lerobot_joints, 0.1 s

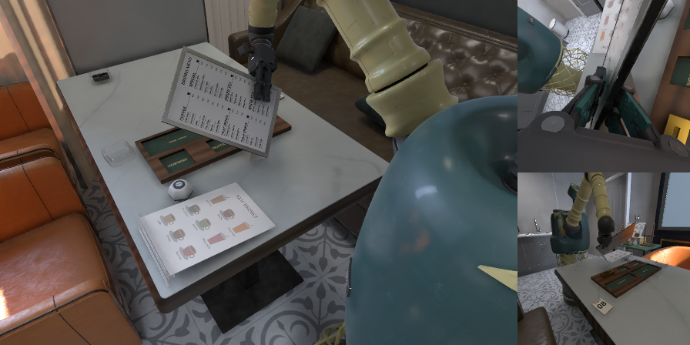R joints 141 21 -49 102 33 -94 68, 481 -564 203, -16 78 -60, 56 -43 -71, 6. Torso joints 530. Base. Camera 264 326 718, 19 -72 -67, -97 -23 -2
{"j1.pos": 140.9, "j2.pos": 20.6, "j3.pos": -48.7, "j4.pos": 101.7, "j5.pos": 32.9, "j6.pos": -93.8, "j7.pos": 67.5, "grip.pos": 6, "t1.pos": 530.3, "forward.pos": 0.0, "left.pos": 0.0, "turn_left.pos": 0.0}

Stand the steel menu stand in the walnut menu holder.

{"j1.pos": 145.3, "j2.pos": 24.1, "j3.pos": -47.1, "j4.pos": 104.6, "j5.pos": 42.1, "j6.pos": -88.8, "j7.pos": 64.7, "grip.pos": 0, "t1.pos": 530.5, "forward.pos": 0.0, "left.pos": 0.0, "turn_left.pos": 0.0}
